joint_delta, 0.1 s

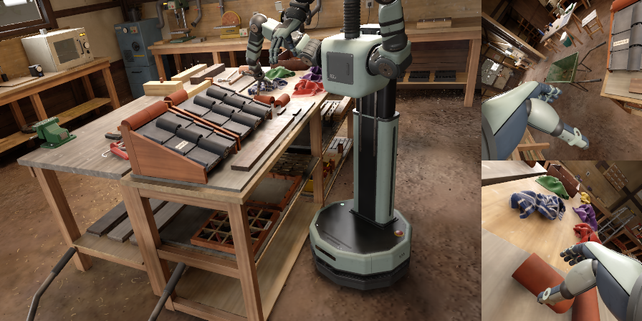R joints 144 45 -66 105 20 -14 91, 55 -669 885, 5 -17 -98, -97 -26 0, 74, tips 12 -4 104, 18 83 105, 3 83 106, -11 83 102. L joints 158 15 54 81 67 -33 -27, 519 118 1260, 0 0 -100, -100 0 0, 81, tips 13 10 103, 18 -89 104, 3 -89 105, -11 -90 102. Torso joints 719. Base. Camera 1297 1070 1516, -45 -77 -44, -82 56 -14

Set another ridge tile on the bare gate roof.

R496505506503502508504500t500501501i500499500m500500500r500500500 B500500500
